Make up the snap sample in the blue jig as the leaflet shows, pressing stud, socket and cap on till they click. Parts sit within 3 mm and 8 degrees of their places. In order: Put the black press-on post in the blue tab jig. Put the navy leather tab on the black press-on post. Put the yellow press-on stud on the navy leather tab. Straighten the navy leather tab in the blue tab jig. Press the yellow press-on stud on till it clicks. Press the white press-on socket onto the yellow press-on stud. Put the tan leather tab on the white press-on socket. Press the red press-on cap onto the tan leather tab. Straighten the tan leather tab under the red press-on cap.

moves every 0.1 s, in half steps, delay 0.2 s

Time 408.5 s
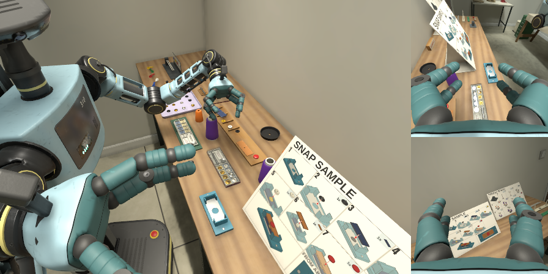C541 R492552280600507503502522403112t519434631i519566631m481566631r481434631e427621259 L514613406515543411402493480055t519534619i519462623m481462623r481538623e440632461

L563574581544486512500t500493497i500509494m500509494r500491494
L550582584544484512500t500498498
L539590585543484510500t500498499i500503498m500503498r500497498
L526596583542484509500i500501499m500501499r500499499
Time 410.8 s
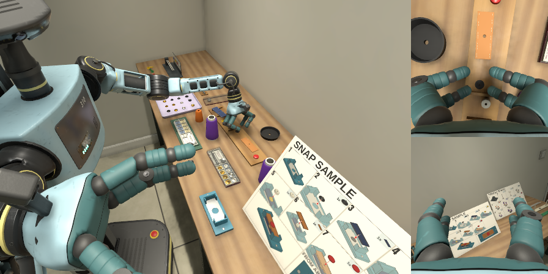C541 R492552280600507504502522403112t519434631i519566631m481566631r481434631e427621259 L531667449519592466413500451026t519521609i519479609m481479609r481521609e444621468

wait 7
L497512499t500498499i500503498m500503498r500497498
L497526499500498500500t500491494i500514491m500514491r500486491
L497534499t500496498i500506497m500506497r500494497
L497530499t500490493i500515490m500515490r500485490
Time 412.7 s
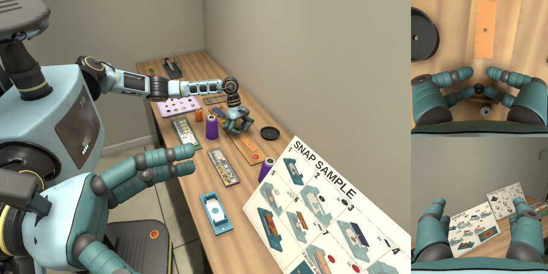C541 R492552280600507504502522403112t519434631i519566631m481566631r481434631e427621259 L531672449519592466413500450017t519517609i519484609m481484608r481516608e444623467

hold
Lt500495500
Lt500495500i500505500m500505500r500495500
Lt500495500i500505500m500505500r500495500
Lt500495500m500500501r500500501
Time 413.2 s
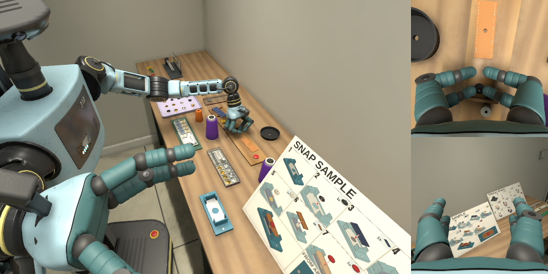C541 R492552280600507504502522403112t519434631i519566631m481566631r481434631e427621259 L531672449519592466413500450008t519512609i519488609m481487609r481513609e444623467

Lt500495500i500505500m500500499r500500499
L500504500t500499500i500501500m500502499r500498499
L500502500t500500499i500502499m500504498r500496498
L498494501i500501498
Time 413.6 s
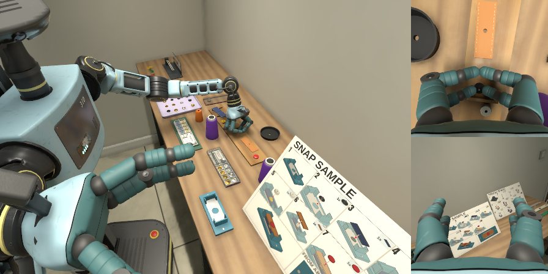C541 R492552280600507504502522403112t519434631i519566631m481566631r481434631e427621259 L531672449519592466413500450000t519506609i519493609m481487609r481512609e444623467

L498488501i500502498m500505498r500495498
L498478501t500499499i500502498m500505497r500494497
L497472499
L497478499i500500499m500504498r500496498
hold
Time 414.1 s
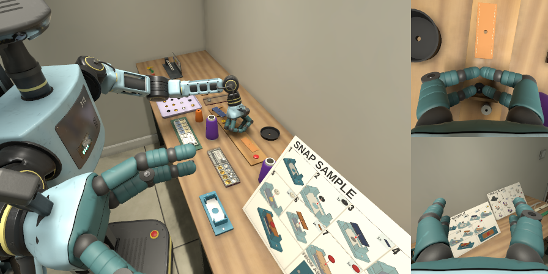C541 R492552280600507504502522403112t519434631i519566631m481566631r481434631e427621259 L531671449519592466413500450000t519507608i519493608m481487610r481512610e444622468

hold
Li500501500
Lt500499499i500502499m500505496r500495496
hold
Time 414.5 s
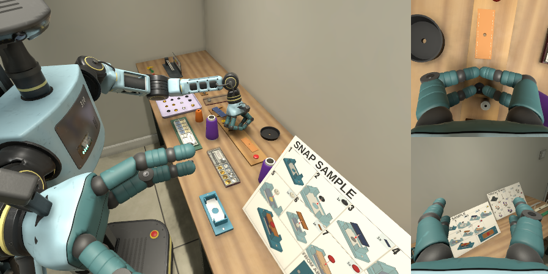C541 R492552280600507504502522403112t519434631i519566631m481566631r481434631e427621259 L531668449519592466413500450000t519507608i519493608m481487610r481512610e444622468

L496490491502498499500t500500499i500501500m500504498r500496498e500508493
L494476473505496497500t500500501r500496498
L490466442513492494500t500500501
L486460409521486489500
L478462383525482486500t500498498i500502498m500505496r500495496
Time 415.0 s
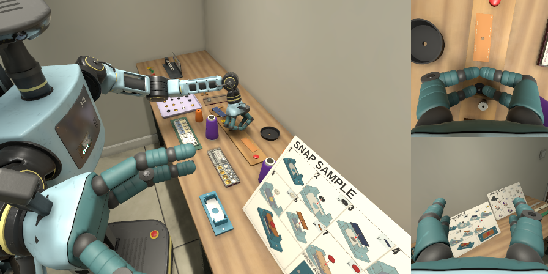C541 R492552280600507503502522403112t519434631i519566631m481566631r481434631e427621259 L531666447521592468414502449000t519507608i519493608m481487610r481512610e443623468

L473466367523482485500
L468470363518482488500e511524455
L465476363512482490500t500501500i500501500m500504498r500496498e518524443
L462482365504482492500t500500501i500500501e519522437
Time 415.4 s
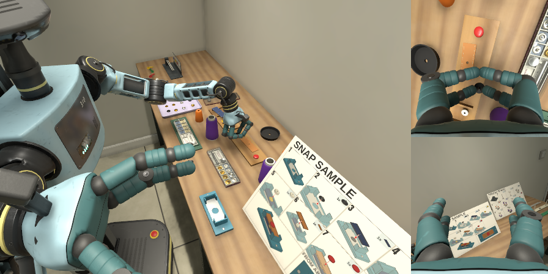C541 R492552280600507503502522403112t519434631i519566631m481566631r481434631e427621259 L528660427530594484420516442000t519506608i519493607m481487610r481512610e442626466

L459486364498484497500i500500501e520512444
L456492367491486501500i500501500e523504447
L452498369486488504500t500499498i500502498m500505496r500495496e523498451
L451504370483490507500t500499498e521498452
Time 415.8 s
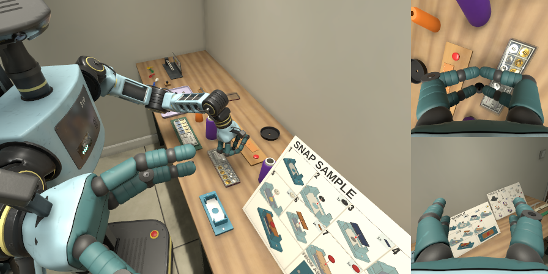C541 R492552280600507503502522403112t519434631i519566631m481566631r481434631e427621259 L522657404535593491427521435000t519507609i519493609m481487610r481512610e445630456

L451508370480490506500t500500499i500501499m500504497r500496497e514506445
L451512370479490509500r500496498e507514433
L453514370479492509500e508508432
L454516372481492508500e509500434
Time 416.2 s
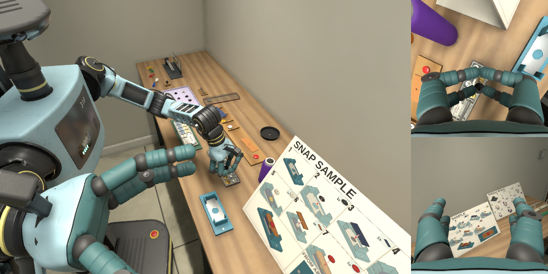C541 R492552280600507503502522403112t519434631i519566631m481566631r481434631e427621259 L515658384533593485431514429000t519507608i519494608m481487610r481512610e449630448

L458520374484492505500
L466526393488492503500
L475536425e504498459
L485536459e506494484
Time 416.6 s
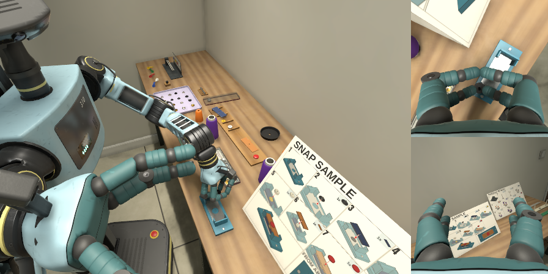C541 R492552280600507503502522403112t519434631i519566631m481566631r481434631e427621259 L506661358530593477435502424000t519507608i519493608m481487610r481512610e450630436

L493524486
hold
hold
hold
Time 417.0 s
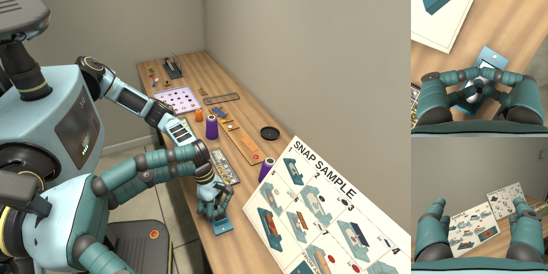C541 R492552279600507503502523403112t519434631i519566631m481566631r481434631e427621259 L504666351530592476436500423000t519507608i519493608m481487610r481512610e451630430

hold
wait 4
L501504502
L502510503
L502514503
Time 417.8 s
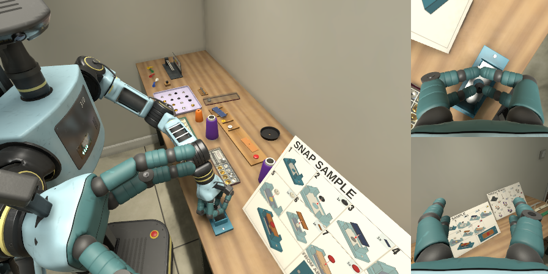C541 R492552280600507504502522403112t519434631i519566631m481566631r481434631e427621259 L504667351530592475436500423000t519507608i519493608m481487610r481512610e451630431

L499516503
L499516503
L497516502
L498512501
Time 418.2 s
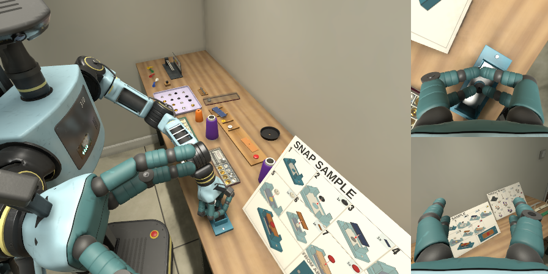C541 R492552280600507504502522403112t519434631i519566631m481566631r481434631e427621259 L504669351530592475436500423000t519507608i519493608m481487610r481512610e451630431

hold
hold
hold
Li500499500m500503498r500497498
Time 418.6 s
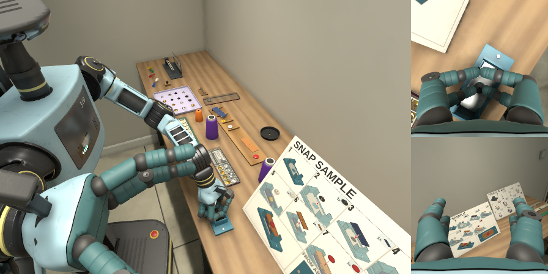C541 R492552280600507504502522403112t519434631i519566631m481566631r481434631e427621259 L504671351530592475436500423000t519507608i519493608m481487610r481512610e450631431

Lt500503501i500496501m500501499r500499499
Lt500506501i500493501m500499499r500502499
Lt500507501i500493501m500498499r500503499
L497500502
hold
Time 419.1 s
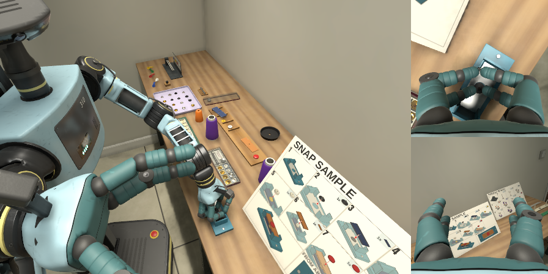C541 R492552280600507504502522403112t519434631i519566631m481566631r481434631e427621259 L505671351530592475436500423003t519510608i519490608m481487610r481512609e450631431

hold
Lr500502501
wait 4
L499500503r500502502
hold
hold
L498492501t500507500i500493500m500493500r500510502
L499482503r500511501
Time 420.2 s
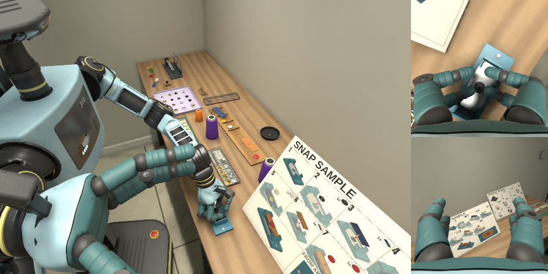C541 R492552280600507504502522403112t519434631i519566631m481566631r481434631e427621259 L504671351530592475436500423013t519515609i519485609m481485609r481515609e450631431

L498464508t500506500r500510501
L500448522r500502499
L505440552503500501500r500498499
L510440584506502498500i500499500m500499500e506486553
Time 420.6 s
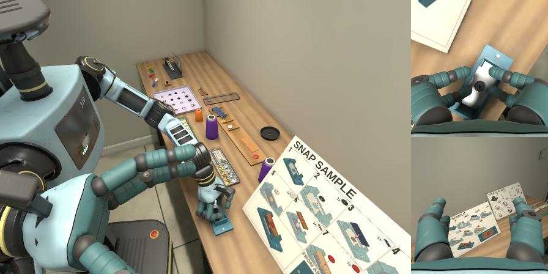C541 R492552279600507504502522403112t519434631i519566631m481566631r481434631e427621259 L504670351530592475436500423024t519520609i519480609m481480609r481523610e451630431

L514442608507502500500e502486568
L512444621509504499500e497484576
L512446624510504501500e497480579
L511448627512502500500e494476578
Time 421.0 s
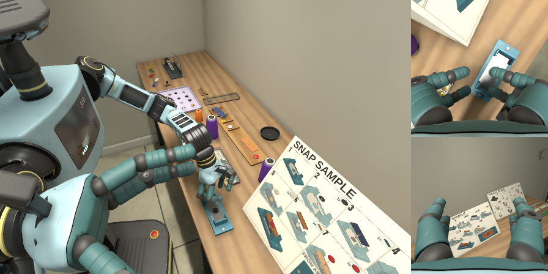C541 R492552280600507504502522403112t519434631i519566631m481566631r481434631e427621259 L506659363530592477436502424027t519522609i519478609m481478609r481523609e452628440

L509450628513502498500e491474578
L508450629515502497500e486472576
L503454629515504497500e480472575
L502456630515504497500
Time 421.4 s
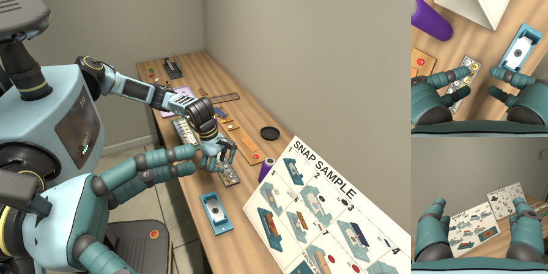C541 R492552280600507504502522403112t519434631i519566631m481566631r481434631e427621259 L508650384531593482434507425027t519522609i519478609m481478609r481522609e450624454

L497460631517504496500
L496464632517504496500
L494468633519504497500
L493474636519504497500
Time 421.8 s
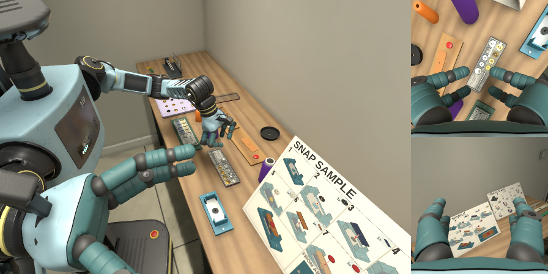C541 R492552280600507504502522403112t519434631i519566631m481566631r481434631e427621259 L509642406532594489433515427027t519522609i519478609m481478609r481522609e446620467

L491480635518504498500e447470566
L491486635517504501500e442472562
L488496635516506502500e439472557
L488504635515508505500
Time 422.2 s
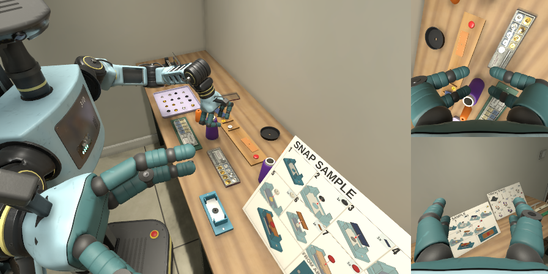C541 R492552280600507504502522403112t519434631i519566631m481566631r481434631e427621259 L508638429534594498431523431027t519522609i519478609m481478609r481522609e438614480

L488516632513508508500
L490526631509508511500
L493540629507510517500
L497552624503512522500
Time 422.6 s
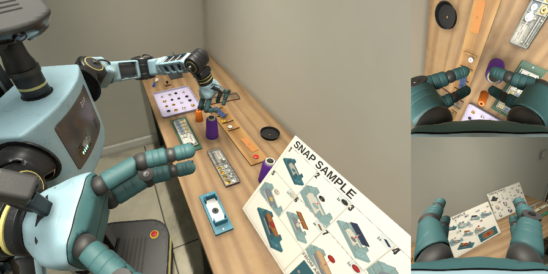C541 R492552280600507504502522403112t519434631i519566631m481566631r481434631e427621259 L507638452532595504428527436027t519522609i519478609m481478609r481522609e427608490

L505564617499512527500
L511576608496512531500
L518584596495512532500
L520588582496510531500
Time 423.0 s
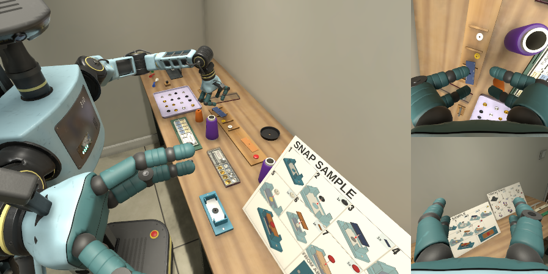C541 R492552280600507504502522403112t519434631i519566631m481566631r481434631e427621259 L506645471523597504422521441027t519522609i519478609m481478609r481522609e422606493

L516580557498508523500
L508566531500504514500
L503542512
hold
